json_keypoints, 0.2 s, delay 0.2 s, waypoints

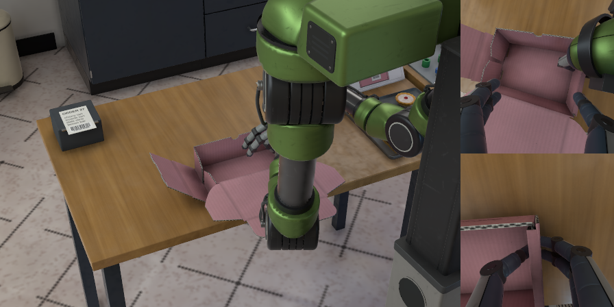R 597 -94 823, 3 -2 -100, -10 -100 2, 4, tips 0 -11 144, 12 10 144, -12 10 144. L 527 -12 927, 37 21 -91, 4 -98 -21, 116, tips 0 67 146, 12 -66 147, -12 -66 147. Base. Camera -666 764 2009, 69 -38 -62, -49 -87 -1
{"right": {"points": [593.6, -91.9, 942.6, 598.3, -82.5, 822.5, 596.0, -106.2, 822.9], "thumb": [0.0, -11.2, 143.8], "index": [11.5, 9.8, 144.1], "middle": [-11.5, 9.6, 144.2]}, "left": {"points": [483.4, -36.6, 1035.5, 530.1, -77.9, 912.5, 524.4, 54.9, 940.7], "thumb": [0.0, 67.1, 145.8], "index": [11.5, -66.2, 147.2], "middle": [-11.5, -65.6, 146.9]}, "base": [0.0, 0.0, 0.000]}

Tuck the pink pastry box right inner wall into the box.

{"right": {"points": [593.2, -92.5, 941.0, 598.3, -84.3, 820.9, 596.3, -104.8, 821.2], "thumb": [0.0, -2.3, 140.4], "index": [11.5, -3.7, 137.6], "middle": [-11.5, 1.0, 140.2]}, "left": {"points": [510.9, 45.4, 1060.7, 549.7, 3.2, 944.1, 548.5, 102.9, 950.4], "thumb": [0.0, 47.1, 145.8], "index": [11.5, -47.6, 147.1], "middle": [-11.5, -45.8, 146.8]}, "base": [-0.2, -0.4, 0.000]}
